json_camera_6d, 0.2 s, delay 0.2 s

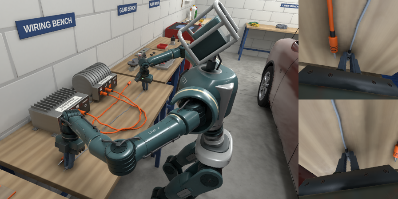R -28 -83 1471, 4 72 69, -92 -24 31, 12. L -333 268 834, -16 95 27, 92 24 -30, 11. Base. Camera 685, 6 -86 -50
{"right": {"position": [-0.028, -0.083, 1.471], "rotation": [-0.388, 0.651, -0.652, -0.921, -0.243, 0.306], "gripper": 0.012}, "left": {"position": [-0.333, 0.268, 0.834], "rotation": [0.353, -0.199, 0.914, 0.922, 0.240, -0.304], "gripper": 0.011}, "base": [0.000, 0.000, 0.000]}

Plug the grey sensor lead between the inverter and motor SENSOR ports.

{"right": {"position": [-0.029, -0.094, 1.464], "rotation": [-0.357, 0.659, -0.662, -0.933, -0.227, 0.278], "gripper": 0.000}, "left": {"position": [-0.333, 0.254, 0.831], "rotation": [0.384, -0.191, 0.903, 0.908, 0.255, -0.332], "gripper": 0.000}, "base": [0.000, 0.000, 0.000]}
